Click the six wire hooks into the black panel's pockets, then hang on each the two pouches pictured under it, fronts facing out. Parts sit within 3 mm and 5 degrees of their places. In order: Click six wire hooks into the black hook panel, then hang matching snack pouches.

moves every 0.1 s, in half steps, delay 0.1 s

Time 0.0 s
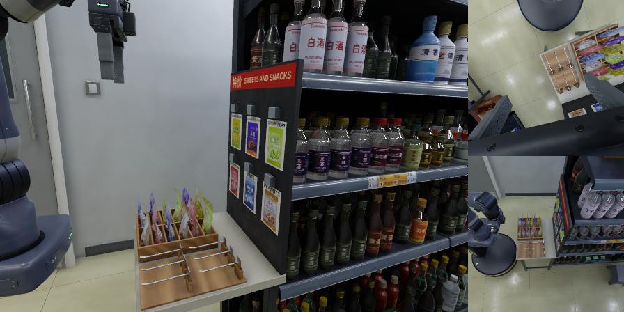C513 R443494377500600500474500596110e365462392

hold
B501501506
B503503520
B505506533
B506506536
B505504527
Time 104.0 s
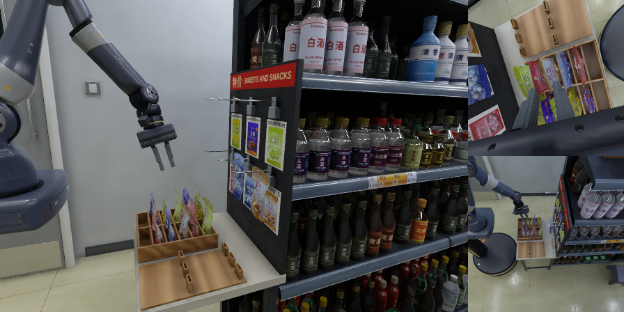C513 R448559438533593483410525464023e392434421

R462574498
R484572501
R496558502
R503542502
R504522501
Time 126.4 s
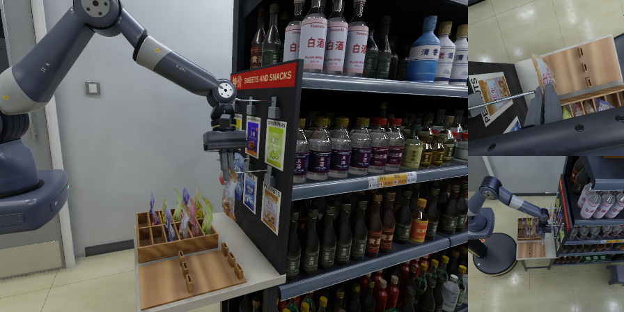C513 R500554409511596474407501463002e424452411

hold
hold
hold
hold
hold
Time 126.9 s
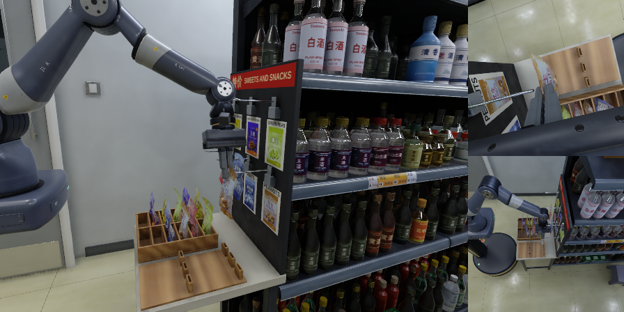C513 R500553409511596474407501463002e423452410

R497498500
R497500500
hold
hold
hold
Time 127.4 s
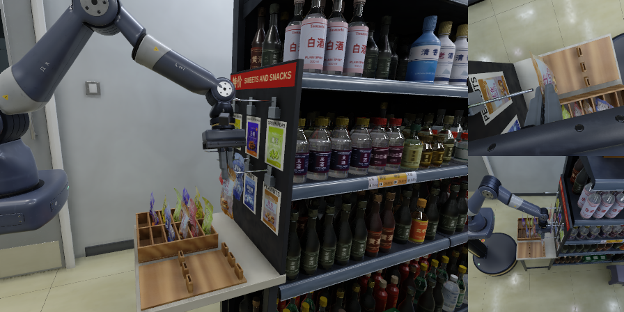C513 R499553409511596474407501463002e423452411

hold
hold
hold
hold
hold
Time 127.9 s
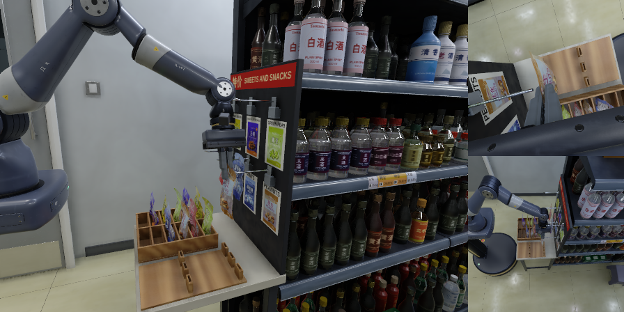C513 R499553409511596474407501463002e423452411

hold
hold
hold
hold
hold
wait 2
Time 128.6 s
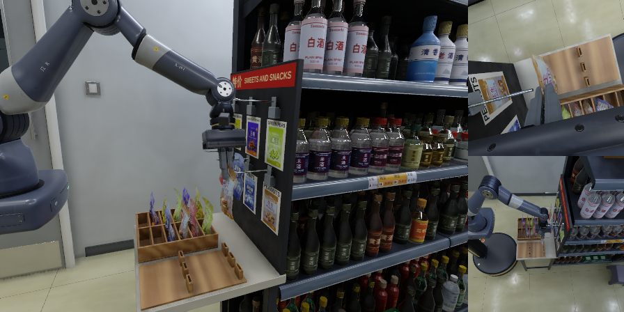C513 R499553409511596474407501463002e423452411

hold
hold
hold
hold
hold
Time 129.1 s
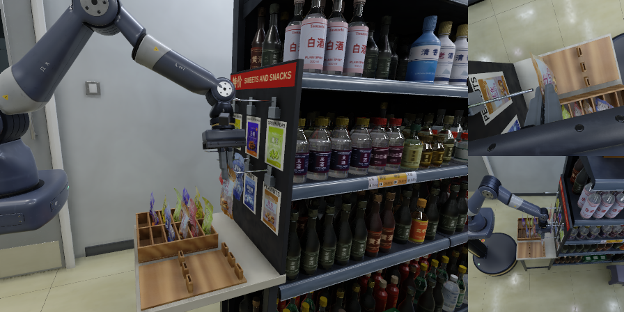C513 R499553409511596474407501463002e423452411

hold
R504496501
R512496501500500503500
R512498501
R509500501
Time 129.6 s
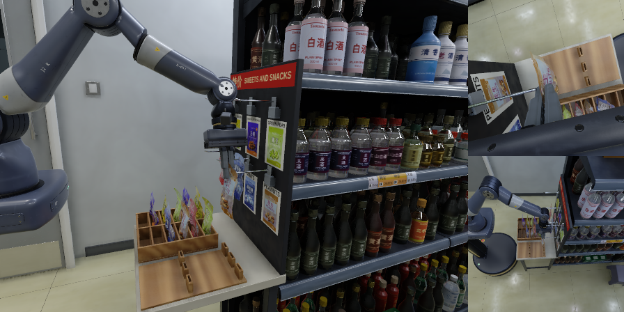C513 R501553409510596474407499463002e425453411

R508502503
R509502504
hold
hold
hold
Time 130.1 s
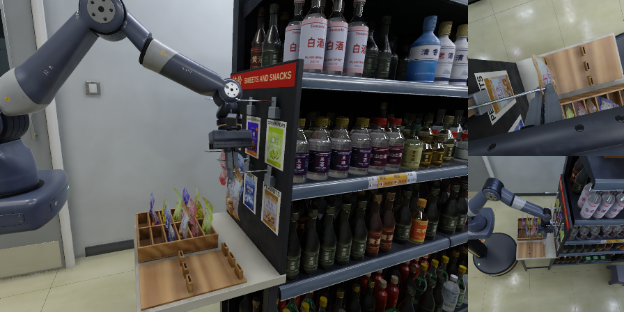C513 R503554410510596474407499463002e426455411

R502500501500500497500
R514502505502500494500
R529502508504500491500
R542502513507500483500
R549500517510500475500
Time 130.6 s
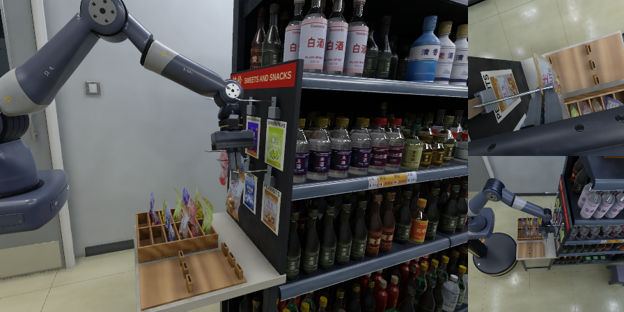C513 R508554412515596476407505463002e427457412

R551496518511500471500
R549496517511500471500
R541496514509500477500
R531498512507500483500
R515498506504500488500
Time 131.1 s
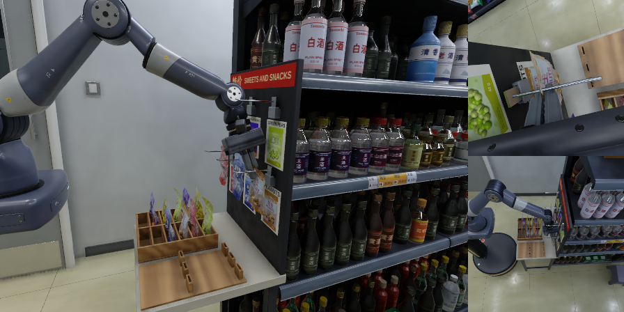C513 R520554416535592484411528465002e428457412

hold
hold
R498498499
R498498499500498500512
hold
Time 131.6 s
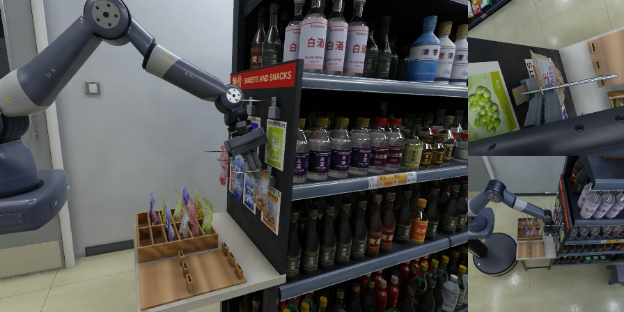C513 R522554417540591485412533465002e428457412

R498498499500500500500
hold
R498498499500500500505
R495498497
R492498497
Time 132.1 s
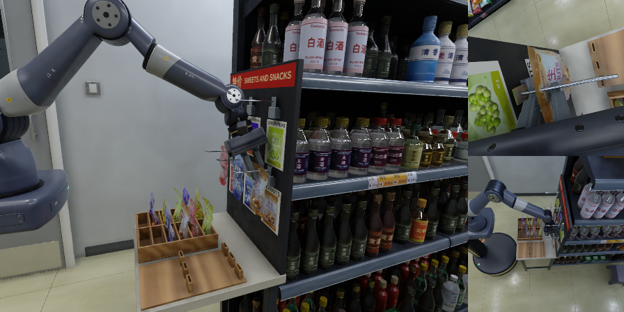C513 R522554417539591486412532465019e428457412

R491490499
R494478501500500500505
R495466507
R494454508
R494452508
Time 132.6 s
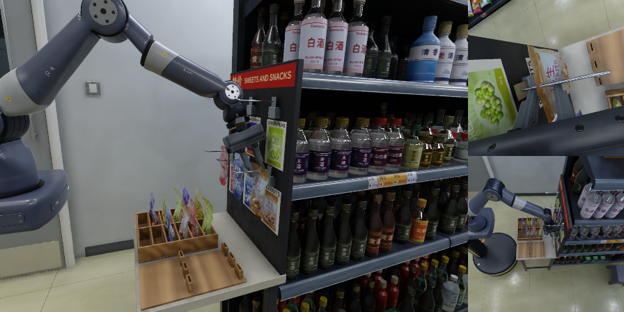C513 R521549418539591485412532464024e425454412

R494462508
R497474505
hold
R498498499
hold
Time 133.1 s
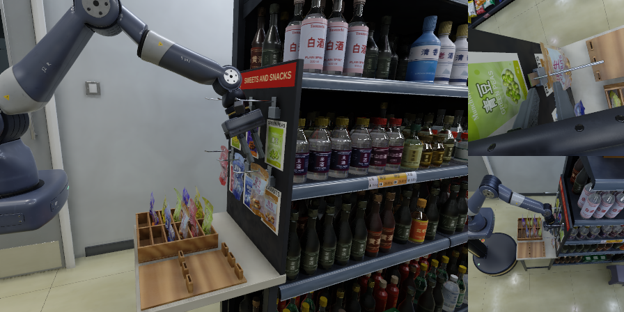C513 R520542420539591486412532465024e423452412

hold
hold
R471498489
R443498477500500503497
R420496468499502504500
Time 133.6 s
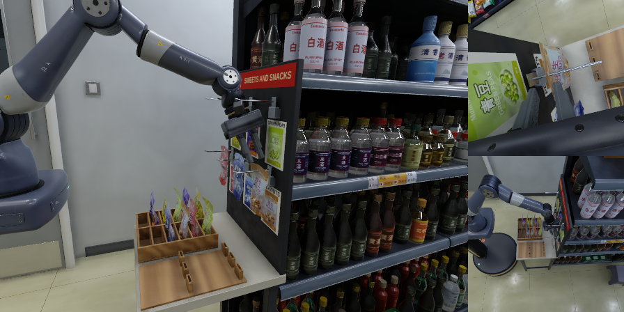C513 R516542418539591486412532464024e419448411

R406498466
R398500468498500506500
R397504472
R398512492498500506500
R403522517
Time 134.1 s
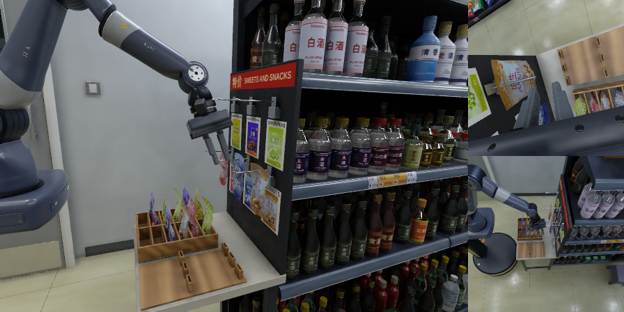C513 R490543410536592484411528465021e403436407

R414532542498500503500
R424538557
R424542564
R425542565500500503503
R425540565
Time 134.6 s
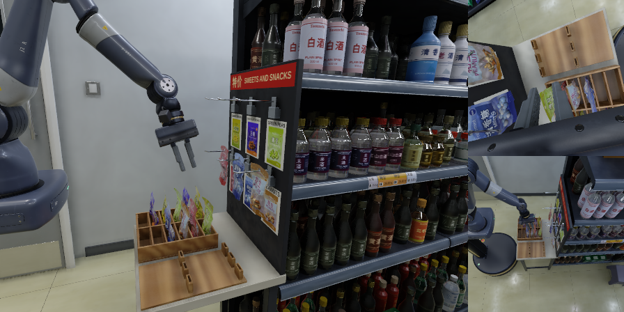C513 R470551421534593483410526464021e397434412

R429542563500500503500
R437550559
R450560550500500503500
R469568537
R487570525
